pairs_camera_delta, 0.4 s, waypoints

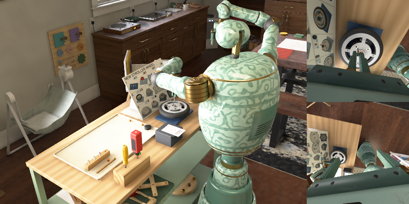R 424 -365 1920, 3 88 47, 98 8 -20, 110. L 136 -49 2004, 1 88 47, 80 27 -54, 9. Base. Camera 1050, -3 -88 -47

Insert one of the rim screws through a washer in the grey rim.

R: position x=+0 y=+0 z=+0 | L: position x=+3 y=-2 z=+4 rotation rx=+0.4 ry=-0.1 rz=-0.1 grip=-9 | base forward=+0 left=+0 turn_left=+0.0
